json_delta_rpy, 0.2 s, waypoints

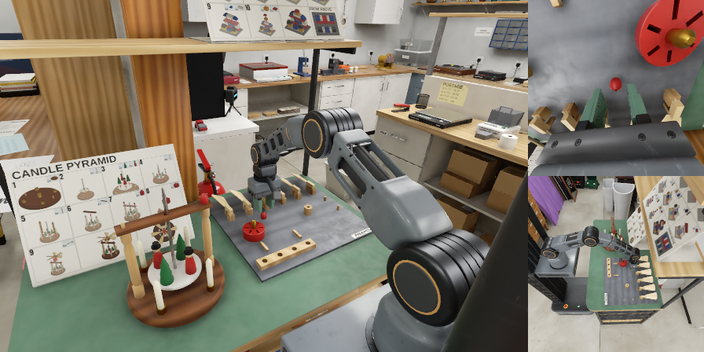R 643 -17 62, -1 0 -100, -5 100 0, 35. Base. Camera -103 389 622, 78 -42 -47, -47 -88 2

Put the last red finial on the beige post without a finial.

{"arm": {"position": {"x": 0.1, "y": 0.4, "z": -6.0}, "rotation": {"roll": -0.3, "pitch": -0.5, "yaw": 0.9}}, "base": {"forward": 0.3, "left": 0.0, "turn_left": 0.0}}
